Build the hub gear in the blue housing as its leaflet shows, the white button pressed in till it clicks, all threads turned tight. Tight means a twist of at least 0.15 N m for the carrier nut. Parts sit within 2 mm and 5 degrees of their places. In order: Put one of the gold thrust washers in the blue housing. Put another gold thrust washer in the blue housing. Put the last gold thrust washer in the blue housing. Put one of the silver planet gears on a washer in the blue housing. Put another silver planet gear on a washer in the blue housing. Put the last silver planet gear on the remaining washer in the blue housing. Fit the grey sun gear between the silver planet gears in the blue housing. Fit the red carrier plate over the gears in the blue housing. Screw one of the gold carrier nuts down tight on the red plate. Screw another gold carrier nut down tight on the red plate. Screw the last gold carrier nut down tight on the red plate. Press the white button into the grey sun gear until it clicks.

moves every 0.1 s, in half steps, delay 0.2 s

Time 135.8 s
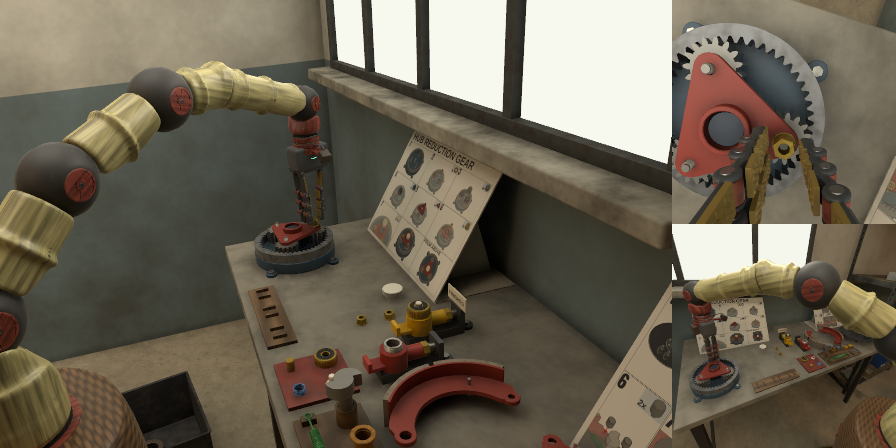C523 R476630577500600501566499575027e420539489

R499504496500382500481
R499502498500418500500
R499498498500458500500
R499496498502486500500
hold
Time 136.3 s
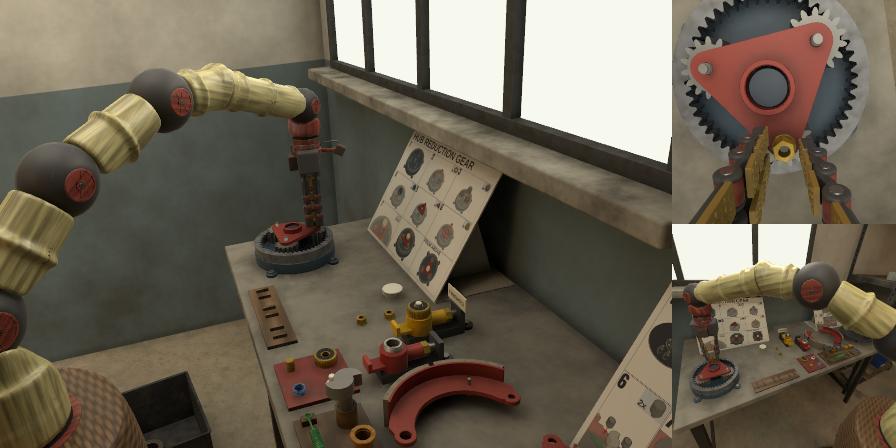C523 R476632577501600500483500598027e420539489

hold
R501496496500500500500
hold
hold
hold
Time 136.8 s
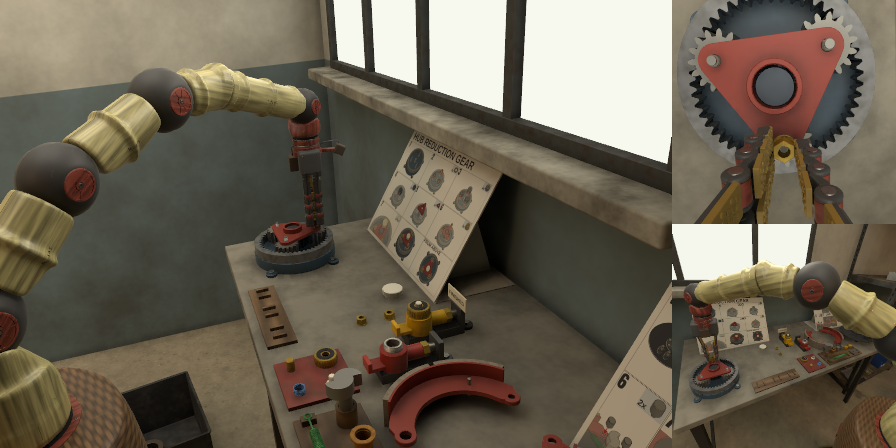C523 R476632577500600501479499598019e421539489

R500496498500548500500
R500496498500596498500
R500496498500624498500
R500496498500626500500
R500496498500626500500
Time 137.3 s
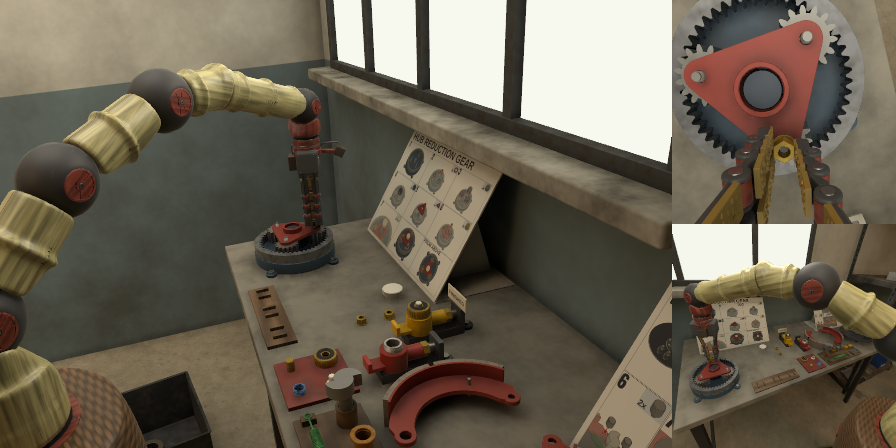C523 R476632577501600501520499598018e420539489

R500496498500626498500
R500496498500626498500
R500496498500626498500
R500496498502626499500
R499496498502626499500
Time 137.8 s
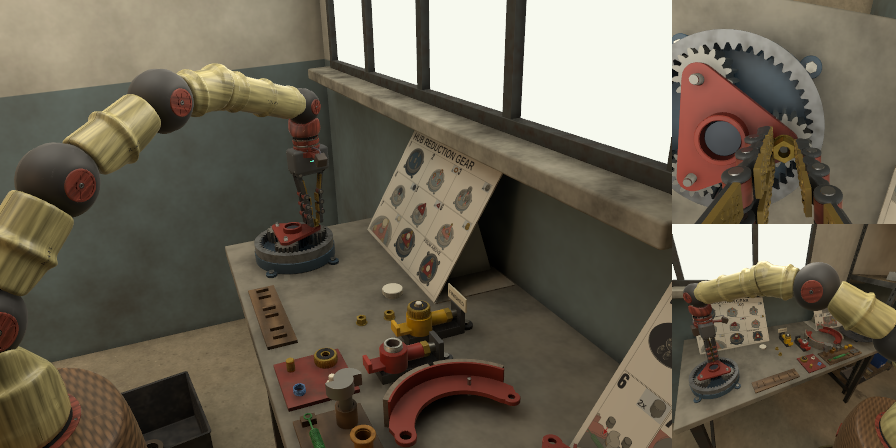C523 R476632577500600500596499529018e421540489

R499496498500628498500
R499496498500626498500
R499496498500626498500
R499496496500626498500
R499496496502626499500
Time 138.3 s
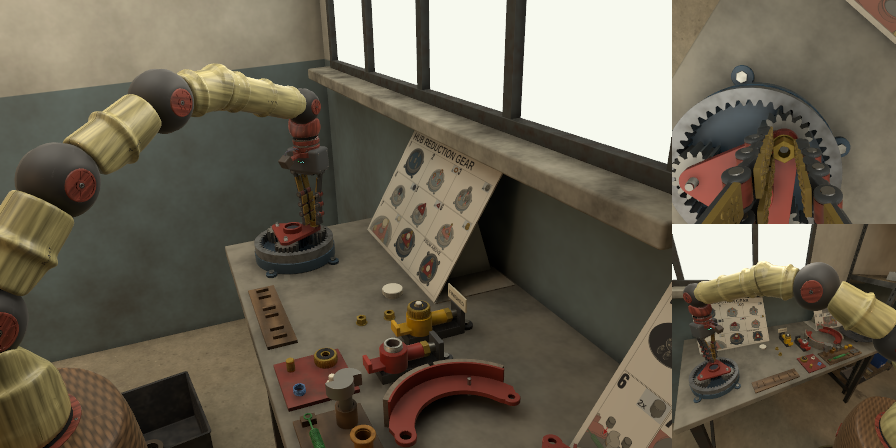C523 R476632577501600501570500428018e420540489

R499496498502624500500
R499496498500624500500
R499496498500626500500
R499496498502626499500
R499496498502626499500
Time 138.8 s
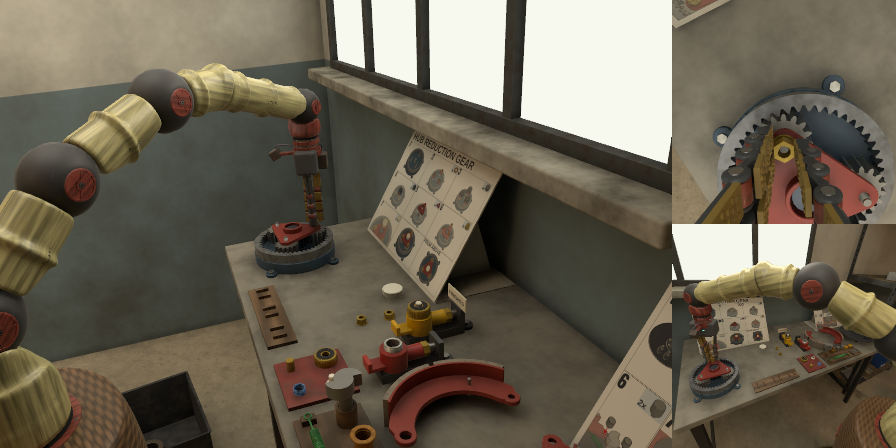C523 R476632577501600500469501405018e421540489

R499496498500624500500
R499496498500624500500
R499496498502626499500
R499496498502618499510
R499496498500582498509
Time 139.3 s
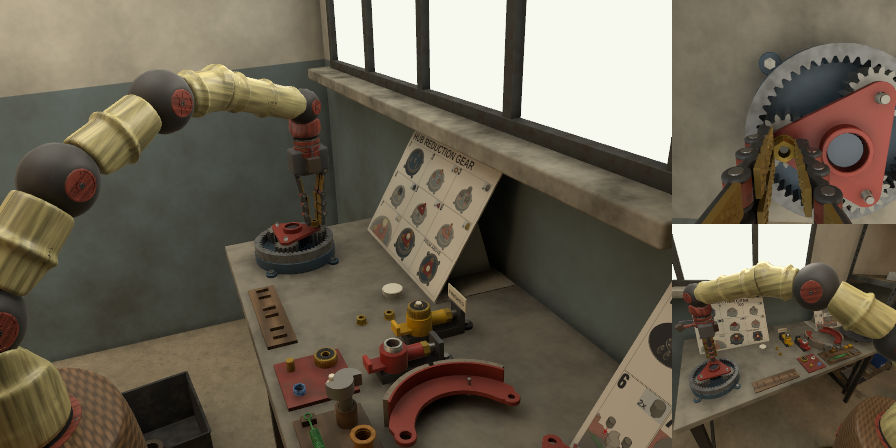C523 R476632577500600500401500483018e420540489

R499496498500542500500
R499496498500516500500
hold
hold
hold
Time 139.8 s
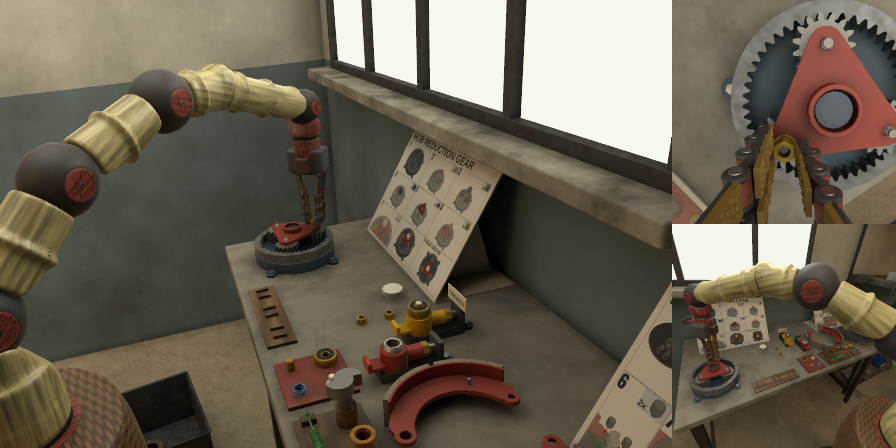C523 R475632577500600500406500533022e420540489

hold
R501496496
hold
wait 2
R499492496500452500500
R499488496500404500500
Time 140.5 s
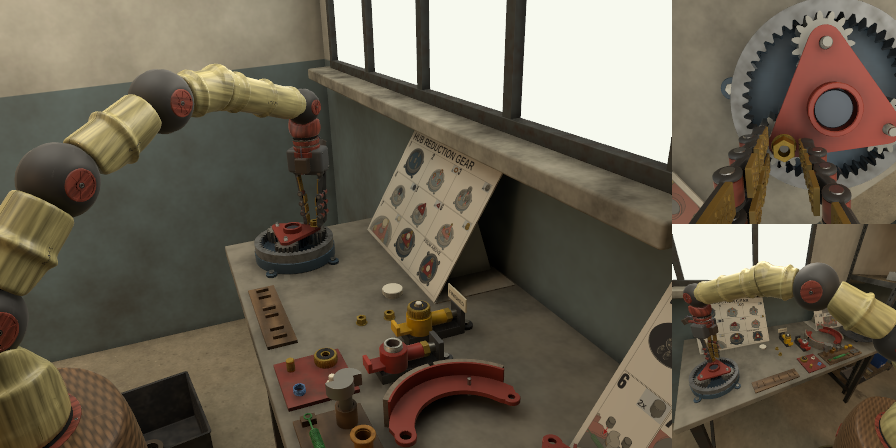C523 R476632577501600500406500533027e421540489

R499486496502376500500
R499486496502376500500
R499490496500376500500
R499494498500376500500
R499498498500374500500
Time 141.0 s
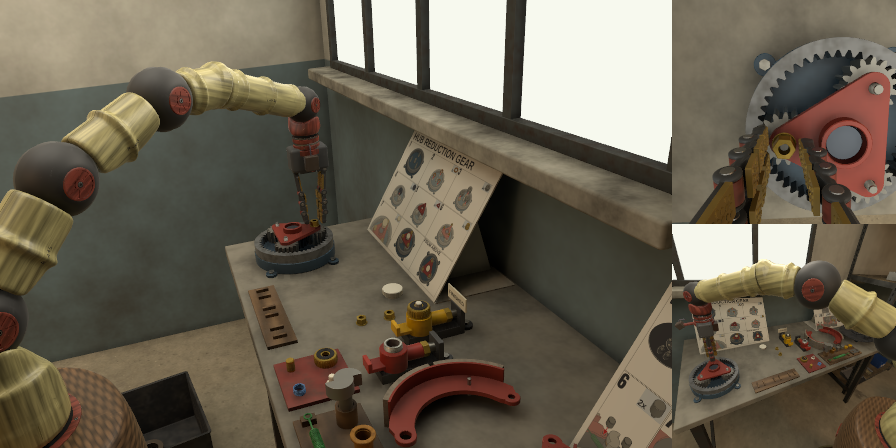C523 R476630577501600501418501442027e420538488

R501498496500374500500
R499496496500376500500
R499496496500376500500
R499496498500376500500
R499496496500374500500
